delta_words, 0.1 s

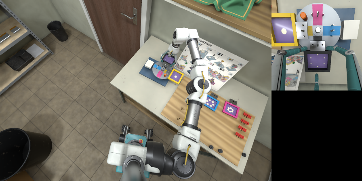R 276 870 602, -2 100 0, -46 -1 89, 113, tips 0 -46 200, 41 23 200, -83 48 199. Base. Camera 959, 0 93 36, 100 0 0

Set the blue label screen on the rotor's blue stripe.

R right 6 up 54 near 6 ccw 1 open 1t500500500i500500500m500500500 B500500500
